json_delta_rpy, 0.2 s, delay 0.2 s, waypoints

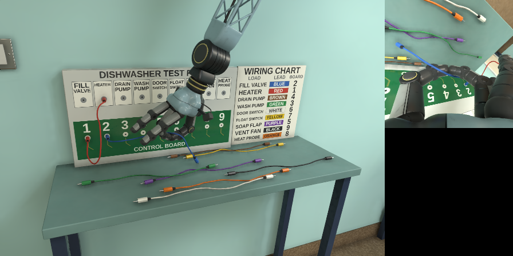R 747 163 132, 30 30 -91, -4 95 30, 0, tips 0 -11 159, 30 115 165, 0 8 162, -30 114 165. Camera 118 626 450, 70 -62 -34, -66 -75 3

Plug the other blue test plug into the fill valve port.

{"arm": {"position": {"x": -62.2, "y": -45.5, "z": -23.8}, "rotation": {"roll": -10.3, "pitch": 1.7, "yaw": 25.6}, "thumb": {"thumb_x": 0.0, "thumb_y": 3.4, "thumb_z": -2.3}, "index": {"index_x": 0.0, "index_y": -4.1, "index_z": 2.9}, "middle": {"middle_x": 0.0, "middle_y": -6.4, "middle_z": -3.3}, "ring": {"ring_x": 0.0, "ring_y": -3.8, "ring_z": 2.3}}}
